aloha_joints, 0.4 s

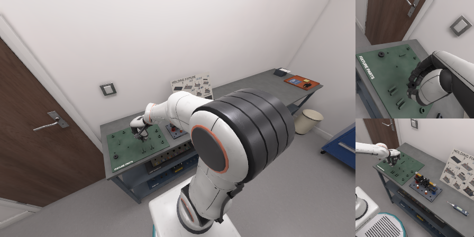R joints -3 -5 135 36 24 -66, 517 101 130, 0 0 -100, 89 46 0, 19, tips 22 46 176, 34 87 178, 8 86 177, -15 61 80, -31 59 72. Torso joints 525. Base. Head -28 45. Camera 13 118 745, 63 -34 -70, -47 -88 0
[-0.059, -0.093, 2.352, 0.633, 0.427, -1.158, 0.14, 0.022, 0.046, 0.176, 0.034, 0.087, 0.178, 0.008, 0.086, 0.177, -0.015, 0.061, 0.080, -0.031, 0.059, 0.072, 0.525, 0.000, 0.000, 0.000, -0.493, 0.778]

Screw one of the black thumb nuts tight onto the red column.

[0.157, 0.010, 2.208, 0.653, 0.840, -1.818, 0.03, 0.024, 0.063, 0.171, 0.032, 0.078, 0.175, 0.008, 0.079, 0.175, -0.015, 0.061, 0.079, -0.030, 0.059, 0.072, 0.525, 0.000, 0.000, 0.000, -0.492, 0.778]
